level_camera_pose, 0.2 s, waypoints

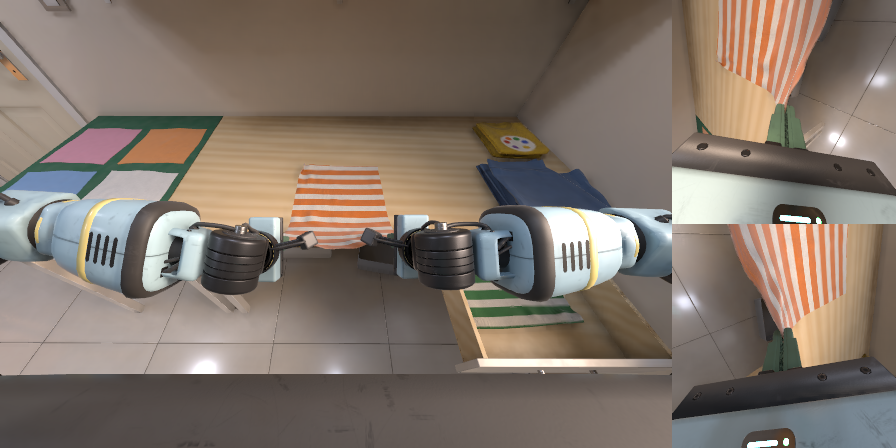R 129 418 288, -7 75 65, 0 -66 75, 2. L -117 418 281, 7 76 65, 0 65 -76, 2. Base. Head 0 52. Camera 1302, 0 78 62, 100 0 0
R532604322493575565500434575002 L471604320507576565500565424002 B500500500 E500500

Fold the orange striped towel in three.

R532601320493580560500440580000 L470601318507580559499559420000
